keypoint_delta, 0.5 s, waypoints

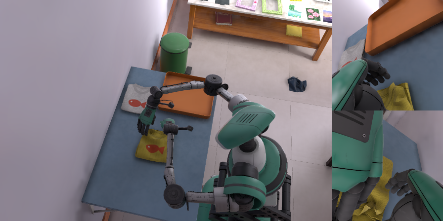R -34 1644 1049, 0 100 0, -45 0 -89, 65, tips 15 8 125, 21 88 126, 4 87 125, -13 87 122, -27 84 110. L 83 1645 1024, 0 100 -1, 7 -1 -100, 65, tips 15 -6 124, 21 -86 125, 4 -86 125, -13 -88 122, -27 -86 110. Base. Camera 1705, 3 81 58, 100 -4 0

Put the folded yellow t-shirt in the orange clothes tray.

R500509492495500490508502516t500506500i500491500m500492500r500492500l500496500 L500510491498501518500499485t501490500i500510500m500507500r500509500l500505499 B500500500
